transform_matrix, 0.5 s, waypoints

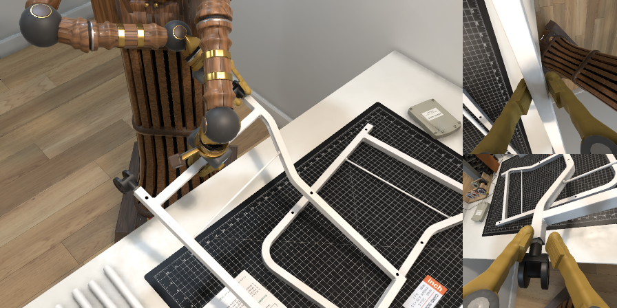R 357 242 998, 30 75 -59, 49 -65 -58, 19. L 556 156 964, -27 -25 -93, -55 -75 36, 17. Camera 1299 251 1878, -65 -2 -76, -5 100 1
right matrix: 0.818 0.492 0.296 0.357 0.117 -0.647 0.753 0.242 0.563 -0.582 -0.588 0.998; gripper: 0.019
left matrix: 0.787 -0.555 -0.269 0.556 -0.614 -0.748 -0.252 0.156 -0.061 0.364 -0.930 0.964; gripper: 0.017

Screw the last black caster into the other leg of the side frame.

right matrix: 0.887 0.375 0.271 0.356 0.018 -0.613 0.790 0.241 0.462 -0.696 -0.550 0.998; gripper: 0.018
left matrix: 0.789 -0.551 -0.272 0.555 -0.611 -0.750 -0.254 0.156 -0.064 0.366 -0.928 0.965; gripper: 0.000
